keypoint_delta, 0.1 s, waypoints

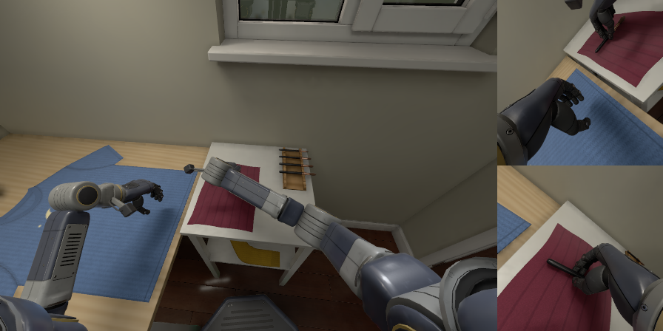R -87 601 446, 0 100 1, 15 -1 99, 7, tips 15 34 124, 24 55 126, 7 57 125, -10 43 56, -22 42 51. L -330 561 322, 0 100 0, -38 0 -92, 39, tips 15 -20 124, 21 -74 125, 4 -74 125, -12 -75 122, -28 -76 109. Base. Camera 1423, 0 75 67, 100 0 0

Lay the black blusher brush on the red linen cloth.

R500510500501500507499500493t502514496i498492497m500495498r500500500l500500500 L501500500496499496500499505t500500500i500499500m500500500r500500500l500500500 B500500500
